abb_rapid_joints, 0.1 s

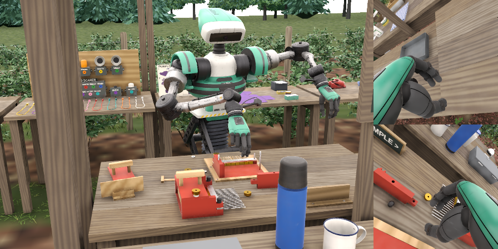R joints 61 33 -49 86 33 -83 49, 627 -194 977, -1 1 -100, 98 -22 -1, 34, tips 15 23 125, 24 71 126, 6 71 125, -10 40 66, -22 39 59. L joints 33 102 -36 126 68 -50 45, 432 377 1008, 0 2 -100, -100 -8 0, 32, tips 15 -23 124, 24 -70 126, 6 -70 125, -10 -40 66, -21 -39 59. Torso joints 294. Base. Camera 1879 -911 1505, -90 35 -28, 37 93 -3
T_ROB_R: MoveAbsJ [61.5,33.4,-49.2,85.9,32.9,-82.5,48.6], vmax, fine, tool0;
T_ROB_R: g_MoveTo 33.5;
T_ROB_R: Set_thumb [14.9,22.8,124.6];
T_ROB_R: Set_index [23.5,71.2,125.8];
T_ROB_R: Set_middle [6.3,71.3,125.4];
T_ROB_R: Set_ring [-9.8,40.2,65.9];
T_ROB_R: Set_little [-21.5,39.3,59.4];
T_ROB_L: MoveAbsJ [33.2,102.4,-35.9,126.0,68.4,-49.8,45.4], vmax, fine, tool0;
T_ROB_L: g_MoveTo 31.9;
T_ROB_L: Set_thumb [15.0,-23.1,124.4];
T_ROB_L: Set_index [24.1,-70.2,125.8];
T_ROB_L: Set_middle [6.1,-69.9,125.0];
T_ROB_L: Set_ring [-10.0,-40.2,65.6];
T_ROB_L: Set_little [-21.1,-38.9,59.3];
Set_torso [294.0];
Set_base [0.0,0.0,0.0];

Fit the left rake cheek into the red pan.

T_ROB_R: MoveAbsJ [65.3,20.8,-52.7,67.8,27.1,-76.3,49.7], vmax, fine, tool0;
T_ROB_R: g_MoveTo 33.8;
T_ROB_R: Set_thumb [15.0,22.5,124.7];
T_ROB_R: Set_index [23.6,71.2,125.9];
T_ROB_R: Set_middle [6.3,71.2,125.8];
T_ROB_R: Set_ring [-9.9,40.1,65.2];
T_ROB_R: Set_little [-21.0,39.3,59.6];
T_ROB_L: MoveAbsJ [33.2,102.5,-36.0,126.0,68.5,-49.7,45.3], vmax, fine, tool0;
T_ROB_L: g_MoveTo 31.8;
T_ROB_L: Set_thumb [15.3,-22.6,124.3];
T_ROB_L: Set_index [24.1,-71.1,125.0];
T_ROB_L: Set_middle [6.1,-70.6,125.0];
T_ROB_L: Set_ring [-10.0,-40.4,65.4];
T_ROB_L: Set_little [-20.7,-38.9,59.2];
